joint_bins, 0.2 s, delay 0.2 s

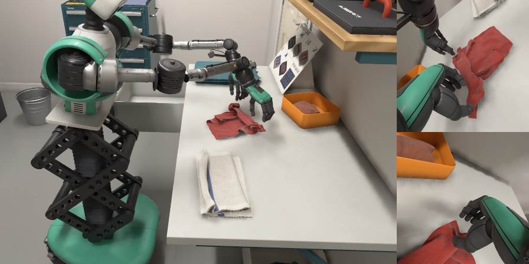R joints 89 -15 -85 31 42 -78 81, 671 58 862, -1 1 -100, 87 -49 -1, 42, tips 15 18 124, 21 75 125, 4 75 125, -13 76 122, -27 77 109. L joints 64 48 -49 80 92 -72 -47, 580 227 871, 0 0 -100, -40 92 0, 42, tips 15 -18 125, 21 -75 125, 4 -76 125, -13 -75 121, -28 -78 109. Torso joints 221. Base. Camera 436 -1196 1520, -1 86 -51, 100 2 2

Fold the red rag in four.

130 129 130 129 128 125 127 112 128 128 128 128 128 128 128 128 128 128 128 128 128 128 128 131 128 129 128 128 125 129 112 128 128 128 128 128 128 128 128 128 128 128 128 128 128 128 128 128 128 128
